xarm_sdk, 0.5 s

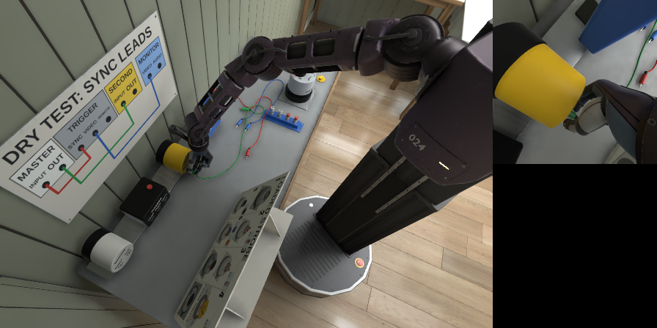R 457 -426 828, 62 34 -71, -65 -28 -71, 20, tips 12 23 104, 20 55 105, 6 56 105, -9 34 55, -18 33 50. Base. Camera 581 9 1644, -31 -38 -87, -82 56 5
arm.set_servo_cartesian([457.1, -426.5, 828.0, -135.0, 2.6, -63.8])
arm.set_gripper_position(214)
arm.move_thumb(12.2, 22.8, 104.3)
arm.move_index(19.7, 55.2, 105.0)
arm.move_middle(5.5, 56.1, 105.4)
arm.move_ring(-8.6, 34.0, 54.9)
arm.move_little(-17.6, 32.6, 49.5)
base.move(0.0, 0.0, 0.0)

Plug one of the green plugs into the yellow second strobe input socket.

arm.set_servo_cartesian([448.3, -408.7, 827.2, -136.7, 14.0, -73.8])
arm.move_thumb(11.7, 22.4, 104.5)
arm.move_index(19.7, 54.6, 105.0)
arm.move_middle(5.5, 56.2, 105.4)
arm.move_ring(-8.7, 33.8, 54.9)
arm.move_little(-17.1, 32.7, 49.5)
base.move(-0.2, -0.1, 0.0)
